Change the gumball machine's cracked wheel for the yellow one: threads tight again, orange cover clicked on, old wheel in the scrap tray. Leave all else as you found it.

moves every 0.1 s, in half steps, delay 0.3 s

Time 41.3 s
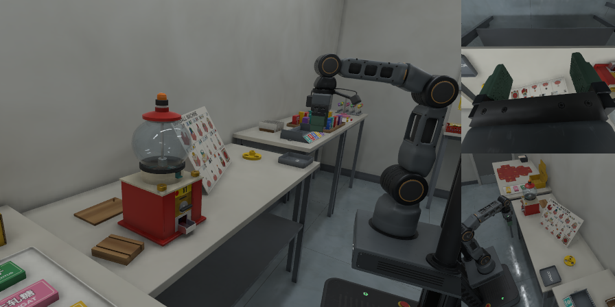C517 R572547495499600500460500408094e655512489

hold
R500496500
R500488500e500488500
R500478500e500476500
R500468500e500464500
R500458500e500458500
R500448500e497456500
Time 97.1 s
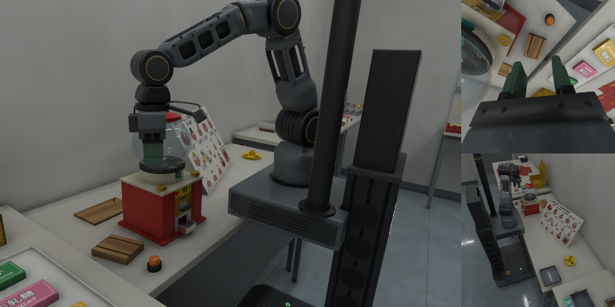C517 R457551413500600500519500402042e524470455

R492422575501500498500
R492430582
R491442589
R489458593
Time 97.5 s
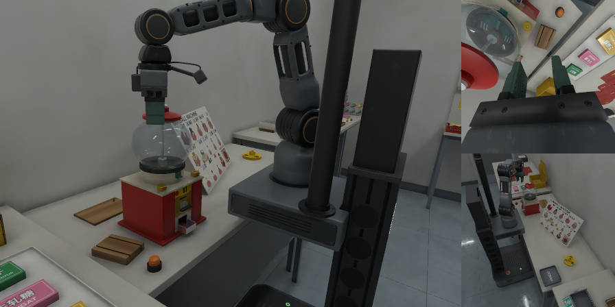C517 R456532426500600499519500402042e531467462

R491478587
R494502563
R496518538
R498518516
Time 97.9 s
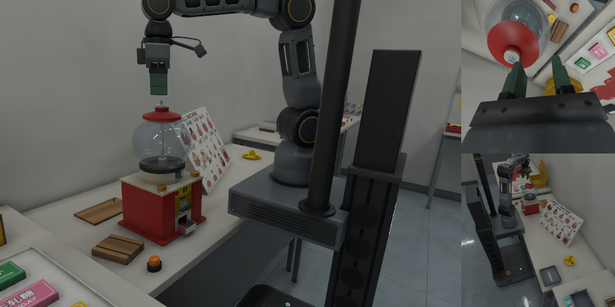C517 R454519444500600500519500402042e535465467

hold
hold
hold
R501514498
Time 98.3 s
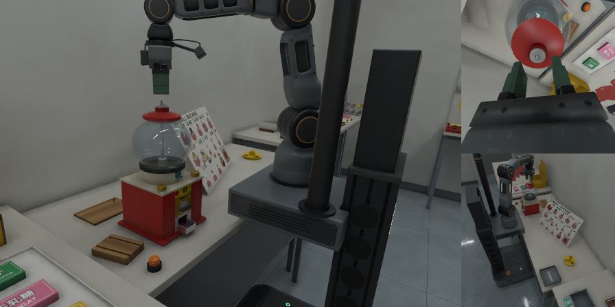C517 R453521454500600500519500402042e536465469

R503528500
R503530500
R502526501
R500522500
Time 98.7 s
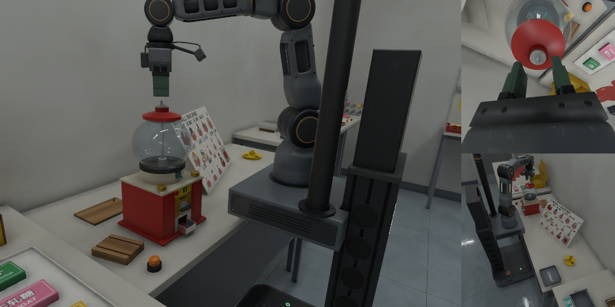C517 R453523454500600500519500402042e536465469

R500520500
hold
hold
R500500500
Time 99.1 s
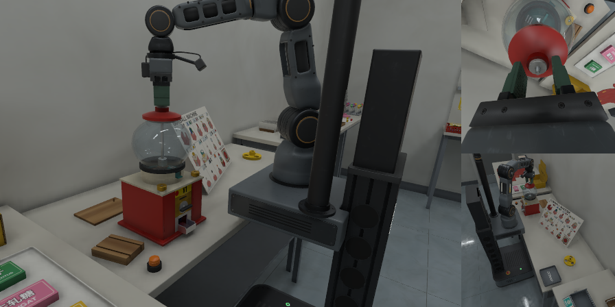C517 R453528454500600500519500402042e535465469

R500500500500500500460
R500500500500500500460
R500500500500500500460
hold
R500500500500500500464
hold
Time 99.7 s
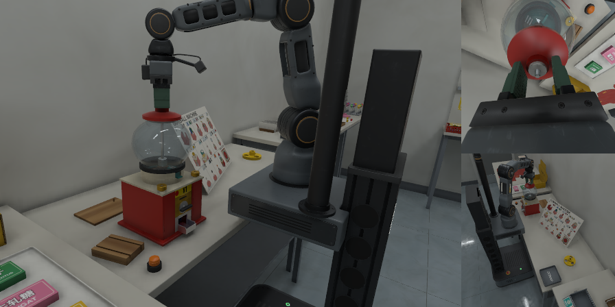C517 R453529454500600500519500402040e535465469

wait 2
R500490500
R500474500
R500462500
R500458500
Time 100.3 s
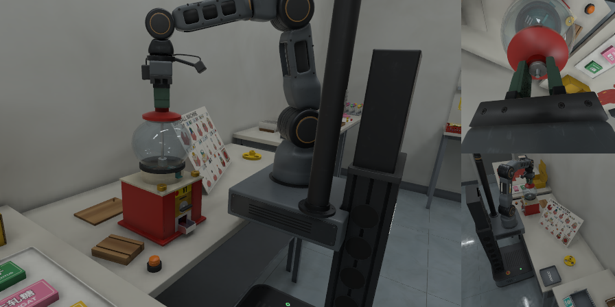C517 R453529454500600500518500402027e535465469

R500468500
R500484500
hold
hold
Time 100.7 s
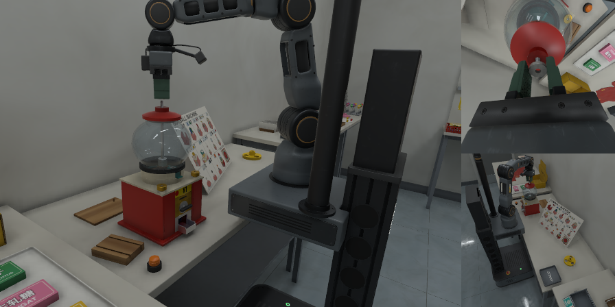C517 R453522454500600500519500402027e536465469

R489490517
R478482538
R462496565
R453522580
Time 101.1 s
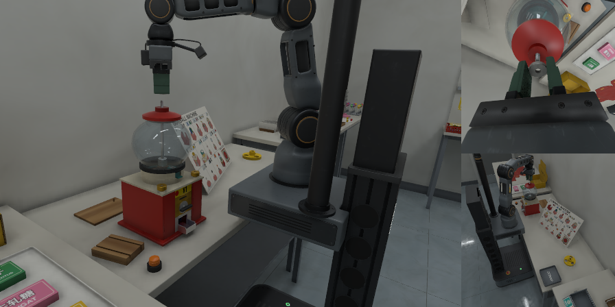C517 R453520454500600500519500402027e536465469

R449550582
R454568576
R461584566
R469594557
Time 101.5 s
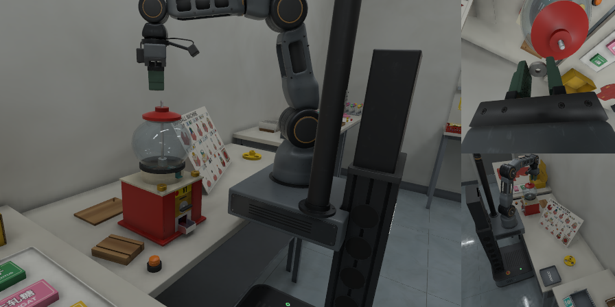C517 R446520465500600500519500402027e530466471

R474602546
R478606538
R483610532
R485610526
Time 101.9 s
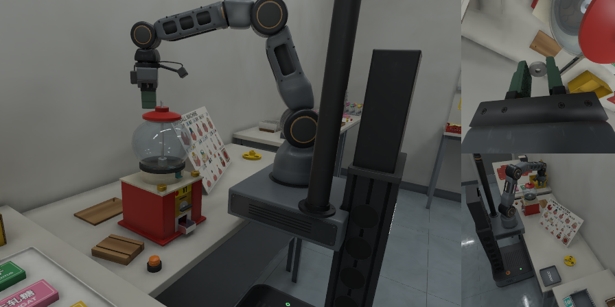C517 R438537480501600500518500402027e520470474

R488612521
R490612520
R493614515499498502500
R494614511
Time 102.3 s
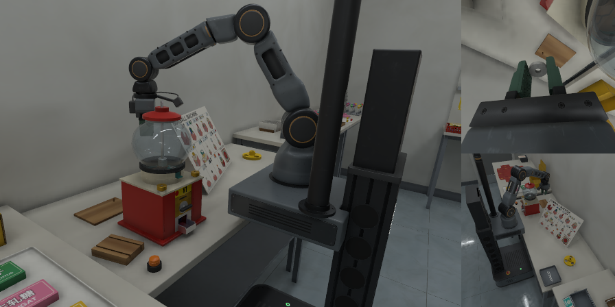C517 R433560487501600500518500402027e510475477

R497612508
R498610506
R498606503
R499600502
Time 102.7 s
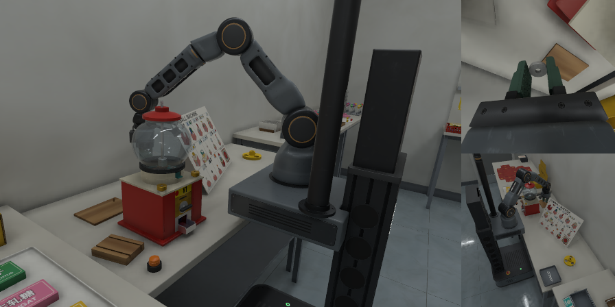C517 R431584490500600500519500402027e499484480

R500578500
R502554501
R500534500
R500526500
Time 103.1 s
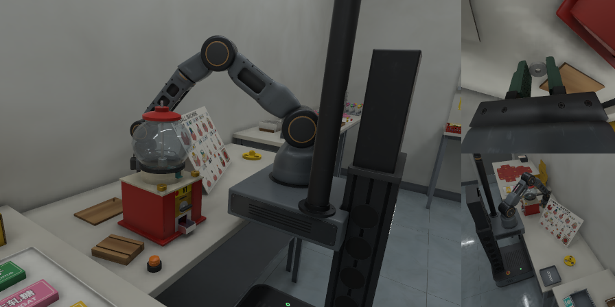C517 R431607491500600500519500402027e489496482

R500516500
hold
hold
R500504500
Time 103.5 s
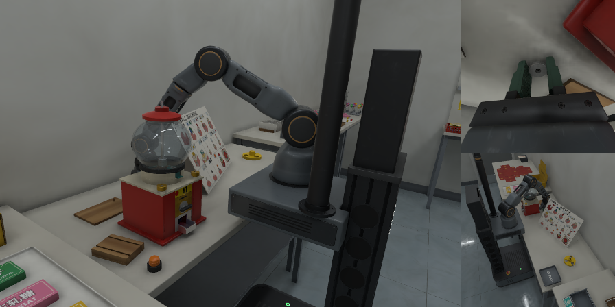C517 R431615491500600500519500402027e485501483

R500502500501500498515
R500500500
hold
hold
hold
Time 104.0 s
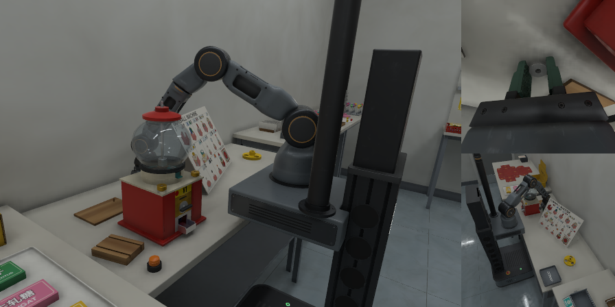C517 R431615491500600500519500402027e485501483

hold
hold
hold
R500476500500500500508
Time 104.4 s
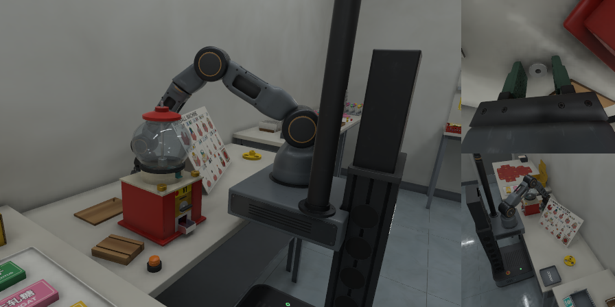C517 R431616491500600500519500402042e485502482

R500450500
R501420498
R501404498
R502392497
R504390495
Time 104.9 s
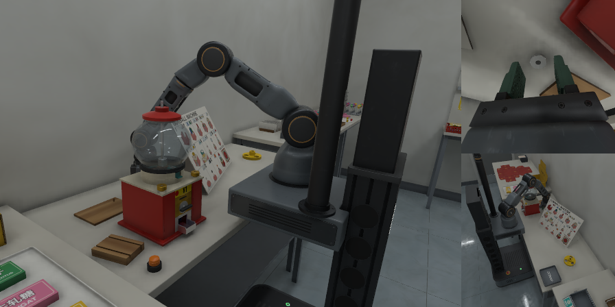C517 R431609491500600500519500402050e487498482

R503388492
R505390491
R505390486
R508390483
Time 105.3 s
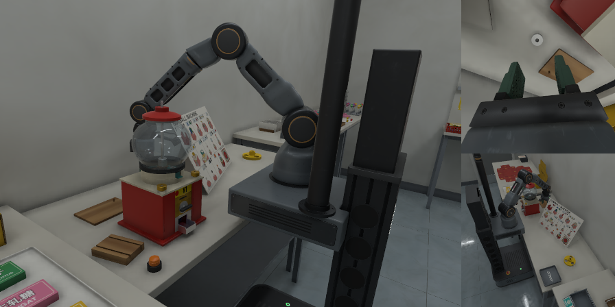C517 R431586490500600500519500402050e497486480

R510390480
R512392479
R515394474
R516396469
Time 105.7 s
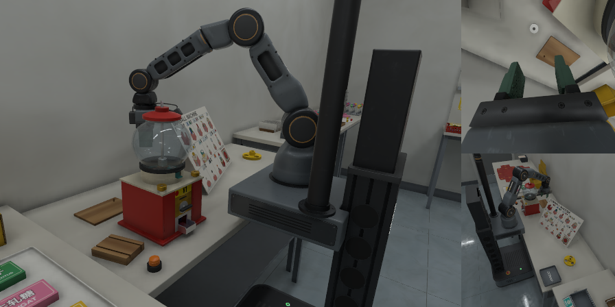C517 R433562487500600500519500402050e507477478

R521398463500502500500
R525400458
R529406449
R533414442
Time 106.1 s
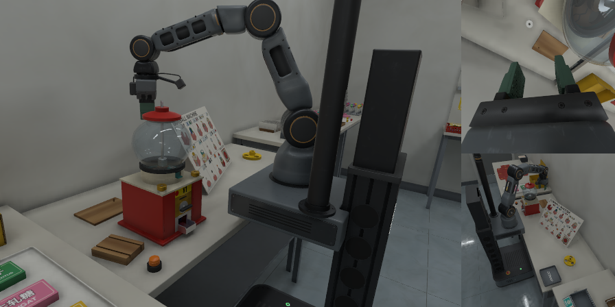C517 R437540481500600500519500402050e517471475

R540428430
R545446423
R545478426
R539510437
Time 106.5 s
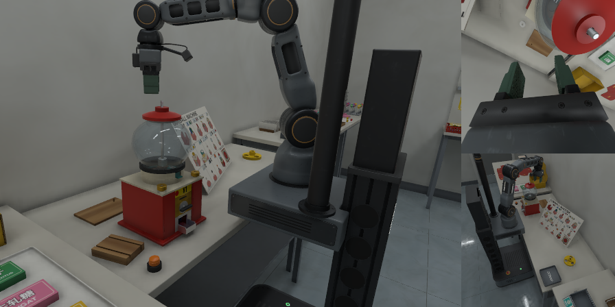C517 R443520470500600500518501402050e527467472

R526532457
R512538479
R503526492
R501510498
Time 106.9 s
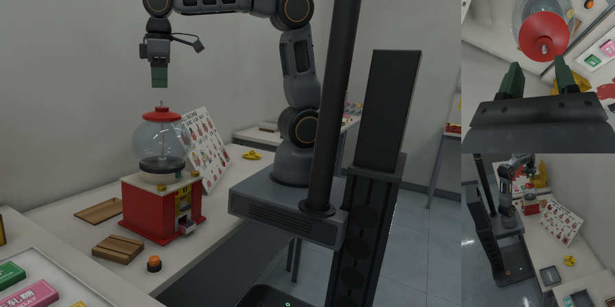C517 R452517455500600501518501402050e535465469

hold
hold
hold
R500516500
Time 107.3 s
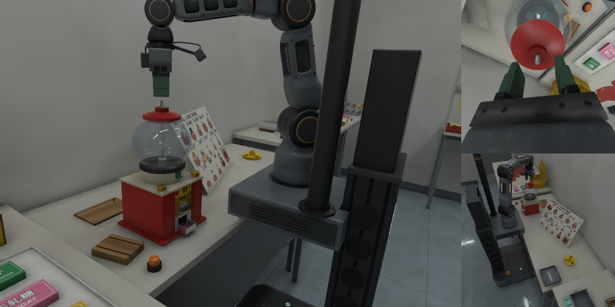C517 R453522454500600500518500402050e536465469

R500532500
R499538502
R500536500
R500530500
R500522500
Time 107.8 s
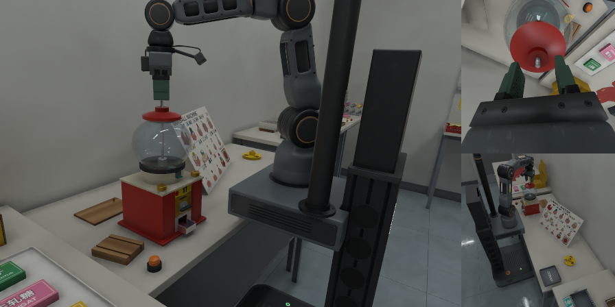C517 R453525454500600500518500402050e535465469

R502512501
hold
R500500500
R500500500500500500460
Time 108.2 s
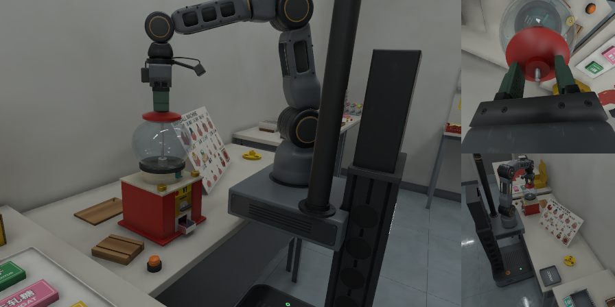C517 R453531454500600500518500402050e534465469

R500500500500500500460
R500500500500500500460
hold
R500500500500500500460
R500500500500500500461
hold
